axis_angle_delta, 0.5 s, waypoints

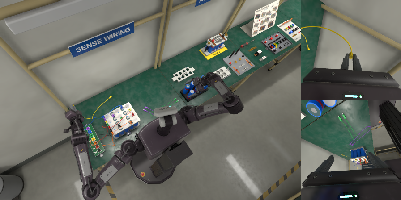R 268 -418 286, 23 63 -74, -94 34 0, 110. L 497 420 428, 92 -8 -38, 38 37 85, 11. Base. Camera -123 278 1560, 33 -27 -91, -51 -85 7

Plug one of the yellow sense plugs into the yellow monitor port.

right position: 0.0 0.0 0.0
left position: -3.9 1.4 -6.1; rotation: 0.76 0.04 -0.65 40.5; gripper: 0.0
base: 0.0 -0.1 0.0
